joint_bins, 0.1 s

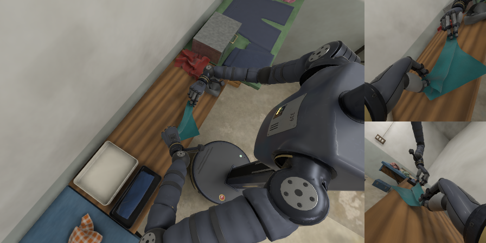R joints 16 27 -28 68 121 -77 -106, 438 -94 56, -1 74 -67, -1 67 74, 0, tips 13 42 125, 25 46 124, 6 51 127, -10 43 56, -22 42 51. L joints 68 53 -120 115 -26 -30 99, 439 125 68, 23 -20 -95, -73 62 -30, 0, tips 16 -40 123, 24 -55 125, 6 -54 124, -10 -43 56, -22 -42 51. Torso joints 797. Base. Camera 308 346 876, 14 -35 -92, -85 -51 7

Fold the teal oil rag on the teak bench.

131 125 128 119 127 125 123 0 128 128 128 128 128 128 128 128 128 128 128 128 128 128 128 129 124 127 123 133 129 126 0 128 128 128 128 128 128 128 128 128 128 128 128 128 128 128 128 128 128 128
